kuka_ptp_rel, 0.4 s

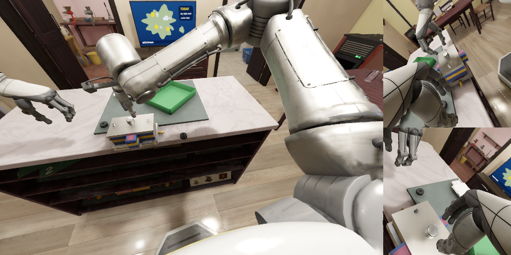R joints 111 40 -92 121 68 -66 95, 573 75 161, -1 0 -100, 95 30 -1, 40, tips 14 22 134, 26 79 135, 7 79 136, -11 44 71. L joints 76 79 -58 97 129 -77 -53, 605 319 158, 0 0 -100, -3 100 0, 46, tips 13 -19 134, 25 -81 136, 7 -82 135, -11 -43 71. Torso joints 626. Base. Head -19 46. Camera 132 -24 466, 66 -22 -72, -32 -95 0

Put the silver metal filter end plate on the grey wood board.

R: PTP_REL {A1 -0.53, A2 -2.95, A3 -0.58, A4 -0.99, A5 -1.23, A6 -2.88, A7 6.04}
L: PTP_REL {A1 0.05, A2 0.00, A3 -0.01, A4 0.12, A5 -0.04, A6 0.04, A7 0.13}
L: GRIP(46.1)
